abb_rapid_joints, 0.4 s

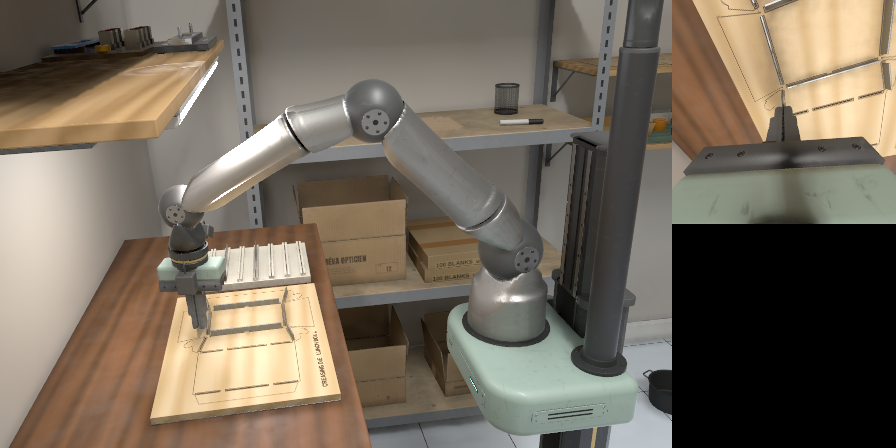R joints -10 38 -18 85 12 60 90, 623 -16 965, 0 0 -100, -98 17 0, 1. Torso joints 509. Base. Camera 456 963 1515, -9 -93 -36, -99 12 -5
MoveAbsJ [-10.4,37.6,-17.9,84.9,12.4,59.7,89.7], vmax, fine, tool0;
g_MoveTo 1.1;
Set_torso [509.3];
Set_base [0.0,0.0,0.0];

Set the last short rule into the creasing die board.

MoveAbsJ [-10.5,38.4,-17.6,85.8,13.0,57.5,89.9], vmax, fine, tool0;
g_MoveTo 0.1;
